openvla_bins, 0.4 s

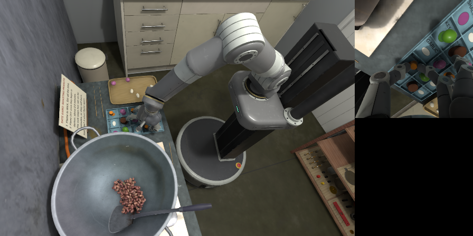R -160 39 1021, -25 43 87, -82 -56 5, 16, tips 0 -21 176, 30 100 173, 0 18 178, -30 100 173. Base. Camera 950, 18 -48 -86

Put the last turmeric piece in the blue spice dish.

128 128 128 128 128 128 23 128 125 129 128 128 128 128 134 130 128 128 128 128 128 128
